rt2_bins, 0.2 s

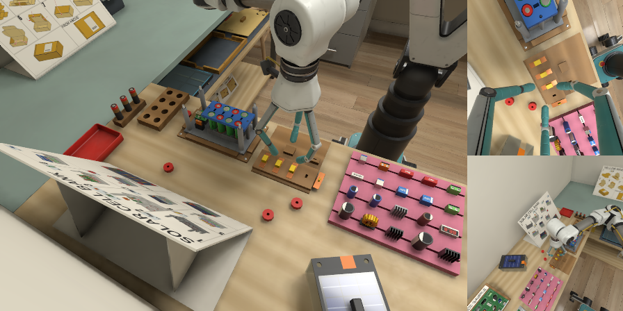R 489 -241 918, -1 1 -100, -54 84 1, 49, tips 0 -29 200, 28 16 200, -27 16 200. Base. Camera 872 -144 1409, -52 -32 -79, -45 89 -7

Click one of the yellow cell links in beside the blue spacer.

0 126 134 113 127 128 173 207 128 128 128 125 126 128 130 127 128 128 128 128
